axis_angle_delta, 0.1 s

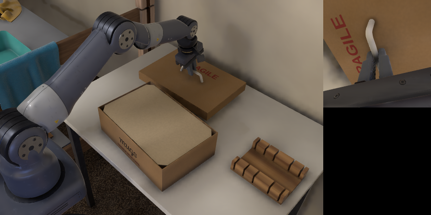R 771 43 102, 25 1 -97, -97 -2 -25, 9. Base. Camera -87 -653 914, 52 52 -68, 71 -70 0

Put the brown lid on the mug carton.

position: -0.2 -0.1 5.7; rotation: 0.25 -0.97 0.06 0.1; gripper: 0.7
